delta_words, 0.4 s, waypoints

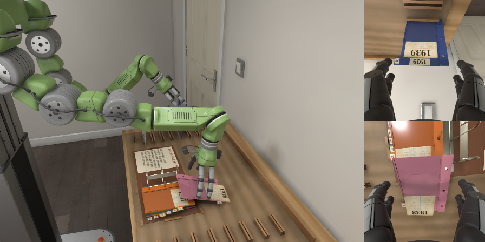R 54 641 756, -21 98 -4, -18 0 98, 126, tips 19 -77 145, 18 77 144, -18 78 145, -18 -78 145. L -23 514 1215, 61 78 16, -25 0 97, 126, tips 18 75 146, 18 -75 146, -18 -75 146, -18 75 146. Base. Camera 719, -1 46 89, 100 1 0

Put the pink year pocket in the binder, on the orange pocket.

R left 1 down 36 tipaway 1 ccw 1t500500500i500500500m500500500r500500500 L right 0 close 1t500500500i500499500m500500500r500500500 B500500500
